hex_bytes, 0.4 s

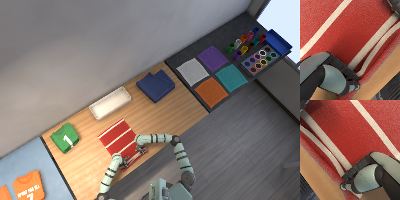R 36 1860 303, 46 66 -59, -52 74 42, 0, tips 12 30 106, 18 42 105, 3 41 106. L -92 1858 193, 52 67 -53, 34 -74 -58, 0, tips 12 -30 105, 18 -42 105, 4 -40 106. Base. Camera 2662, 5 92 39, 100 -5 0

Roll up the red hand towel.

7F583A7CA800800800FFF8008008008008008008008008007FB7C07C6800800800FFF800800800800800800800800800800800800
